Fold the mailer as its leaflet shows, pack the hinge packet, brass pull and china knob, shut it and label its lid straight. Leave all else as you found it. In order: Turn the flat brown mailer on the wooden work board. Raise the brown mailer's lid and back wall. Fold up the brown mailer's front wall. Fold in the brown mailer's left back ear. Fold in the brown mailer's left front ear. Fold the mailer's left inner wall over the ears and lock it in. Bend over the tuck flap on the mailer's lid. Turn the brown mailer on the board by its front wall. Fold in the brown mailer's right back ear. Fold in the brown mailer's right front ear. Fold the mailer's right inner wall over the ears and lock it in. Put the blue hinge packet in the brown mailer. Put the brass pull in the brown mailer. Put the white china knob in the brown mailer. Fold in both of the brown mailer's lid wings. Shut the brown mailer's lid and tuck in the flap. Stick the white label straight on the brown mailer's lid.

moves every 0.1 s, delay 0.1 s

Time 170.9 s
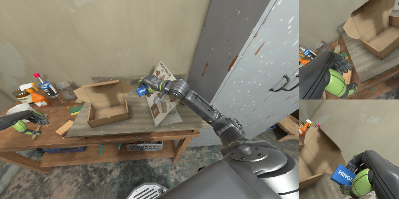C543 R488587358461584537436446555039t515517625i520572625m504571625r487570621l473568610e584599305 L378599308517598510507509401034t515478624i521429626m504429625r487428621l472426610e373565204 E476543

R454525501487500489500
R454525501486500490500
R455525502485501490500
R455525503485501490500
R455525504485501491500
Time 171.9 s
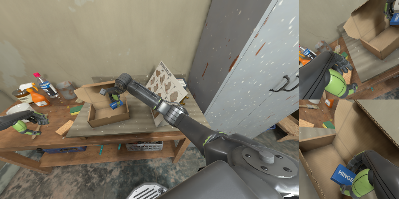C543 R447612359494599492428501569039t515517625i520572625m504571625r487570621l473568610e534591317 L379599308517598510507509401034t515478624i521429626m504429625r487428621l472426610e374565204 E476543

R504498500501500501500
R501501500
R497511500
R494521500500499500500
R495527501
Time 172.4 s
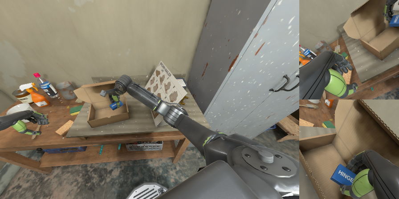C543 R445617359493599492427500569039t515517625i520572625m504571625r487570621l473568610e533593316 L379599308517598510507509401034t515478624i521429626m504429625r487428621l472426610e373565204 E476543

R498530501t499515497i501493499m500494498
R500530501
R501528502
R501521501
R501515500
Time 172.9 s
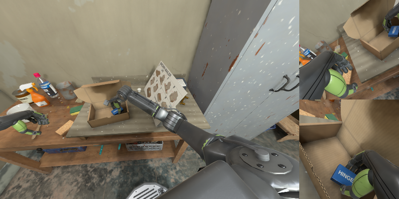C543 R444633360493599492427500568039t514517624i521572626m503571625r487570621l473568610e533598312 L379599308517598510507509401034t515478624i521429626m504429625r487428621l472426610e373565204 E476543

R501512500
R502510499
R502506499
hold
hold
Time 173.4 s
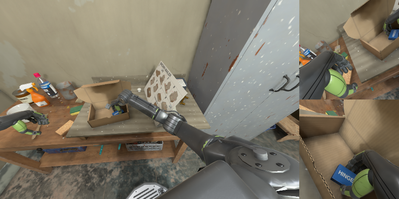C543 R444637361493599493427500569039t514517624i521572626m503571625r487570621l473568610e533599311 L379599308517598510507509401034t515478624i521429626m504429625r487428621l472426610e373565204 E476543

hold
Rt500508499i500497499m500498499r500499500
Rt500501500i500501500m500500501r500500501
Rt500498500i500502500m500502500r500502500l500502500
Rt500496500i500504500m500504500r500504500l500505500
Rt500492500i500511500m500511500r500507500l500515500
Rt500494500i500509500r500511500l500512500
Rt500499500l500509499
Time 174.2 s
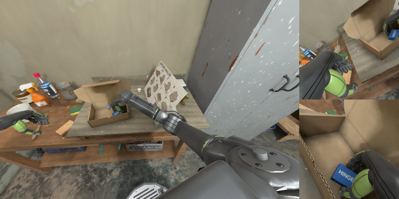C543 R444637360493599492427500569056t514509624i522581626m503580625r487577622l473581610e533600311 L379599308517598510507509401034t515478624i521429626m504429625r487428621l472426610e373565204 E476543

Rl500504499
hold
hold
hold
Ri499500500
R502499500
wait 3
R501487500
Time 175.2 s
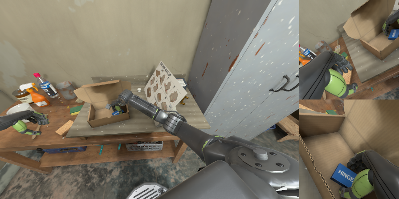C543 R444637361493599492427500569056t514511624i521583625m503582625r487583622l473585609e533600311 L379599308517598510507509401034t515478624i521429626m504429625r487428621l472426610e373565204 E476543

R501475499
R502463498
R503457495t501505500i500495500m501495500r500495500l500494500
R507453490501501502500
R513455483502502505500t500505500i500495500m500495500r500495500l500494500
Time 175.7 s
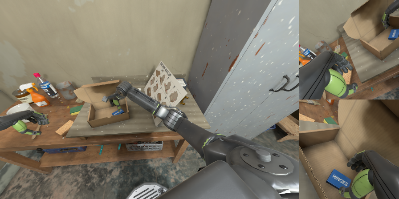C543 R446618358492599493428499569050t515514624i521579625m504579625r487579622l473580609e534595315 L379599308517598510507509401034t515478624i521429626m504429625r487428621l472426610e373565204 E476543

R525464477503505508500t500504500i500495500m500495500r500495500l500496500
R535473473505507510500t500504500m500496500
R541474478505507510500t500500499i500499500m500499500e541514494
R543471485504506508500t500505499i500497499m500499499
R542469493503504506500t500499500i500499500m500499500
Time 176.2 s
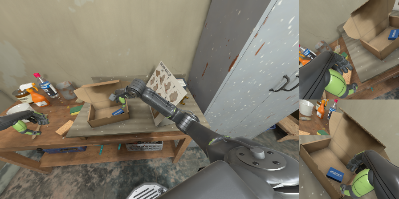C543 R463601348475597504438481576041t515518624i521574625m504575625r487574622l473576609e553601313 L379599308517598510507509401034t515478624i521429626m504429625r487428621l472426610e373565204 E476543

R542469498503503505500t500505500i500497500m500498500
R542469502503503504500t501509499i500495500m500497500
R543468505502502503500t500499500i501500500m500501500
R543469507502502502500t500497500m500501500
R543470509502501501500t499495501i500503500
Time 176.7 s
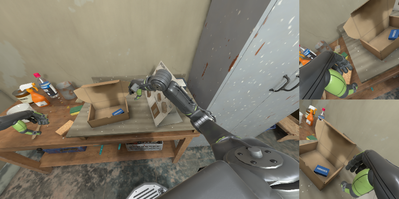C543 R485584350468594511444472578036t515521624i521572625m504574625r487574622l473576609e570597313 L379599308517598510507509401034t515478624i521429626m504429625r487428621l472426610e373565204 E476543

R543471511502501500500
R543471512502501500500
R543473513502500500500
R544475515
R544477517501500498500
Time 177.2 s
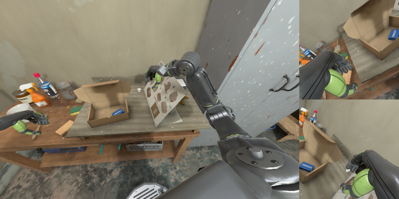C543 R508569357468594514444470577038t515520624i521573625m504574625r487574622l473576609e585588313 L378599308517598510507509401034t515478624i521429626m504429625r487428621l472426610e373565204 E476543

R544480518502499498500
R545483520502499497500
R546486521501499496500
R546491522501498496500
R545496523501497495500
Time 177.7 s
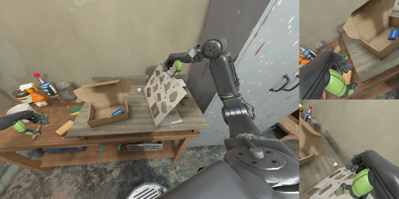C543 R533561369473595516440471575038t515520624i521573625m504574625r487574622l473576609e596580310 L378599308517598510507509401034t515478624i521429626m504429625r487428621l472426610e373565204 E476543

R544504523501496494500
R543511523501496493500
R540519523501496493500
R536525522501495492500
R531532520501495491500
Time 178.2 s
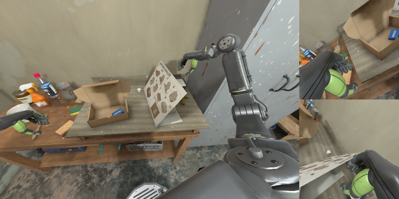C543 R555570382484598515431478569038t515520624i521573625m504574625r487574622l473576609e601577307 L378599308517598510507509401034t515478624i521429626m504429625r487428621l472426610e372565204 E476543

R527537518501495491500
R523542516501495492500
R518544514500495492500
R515546512500495492500
R512547510500495493500
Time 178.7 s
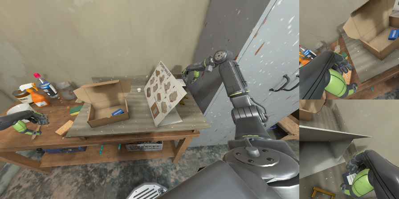C543 R568593391497599515422489562038t515520624i521573625m504574625r487574622l473576609e601580305 L378599308517598510507509401034t515478624i521429626m504429625r487428621l472426610e372565204 E476543

R510548509500495493500
R509549508500495493500
R507549507500496493500
R507545507500496494500
R504527504501497496500
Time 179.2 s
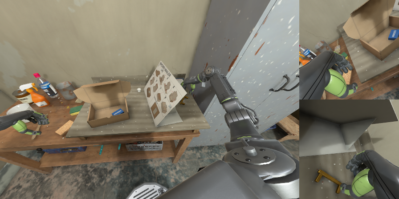C543 R573621396508599514416499554038t515520624i521573625m504574625r487574622l473576609e596586306 L378599308517598510507509401034t515478624i521429626m504429625r487428621l472426610e372565204 E476543

hold
hold
hold
hold
R500499499
hold
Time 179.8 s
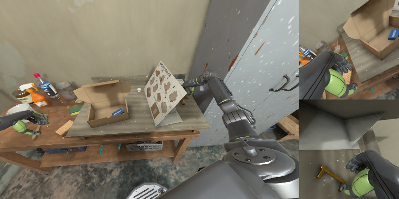C543 R573623396510598515416500554038t515520624i521573625m504574625r487574622l473576609e596587306 L378599308517598510507509401034t515478624i521429626m504429625r487428621l472426610e372565204 E476543

R499499498
hold
hold
hold
R497509500500501500500
R494519501t500501500r500497500l500497500
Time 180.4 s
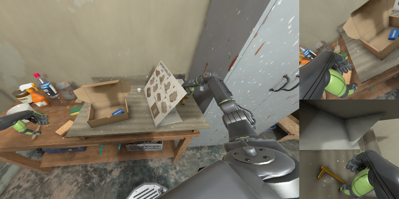C543 R573624397510598515416500554038t515520624i521573625m504574625r487574622l473576609e596588305 L378599308517598510507509401034t515478624i521429626m504429625r487428621l472426610e372565204 E476543

R494521501500501500500t500506499i500498500m500499500
R496517501t500503500i500497500m500497500
R498515500t500505499i500498500m500499500
R500513498t500500501m500498500
R500512498t500504500i500498500
